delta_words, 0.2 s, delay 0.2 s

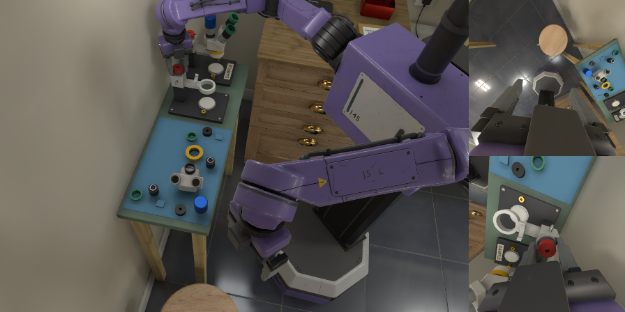R -137 844 909, 0 100 -1, -94 0 -34, 41. L 69 607 216, 0 100 0, -53 0 85, 94. Camera 1012, 5 83 55, 100 -6 0

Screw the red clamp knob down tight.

R right 0 cw 5 L right 0
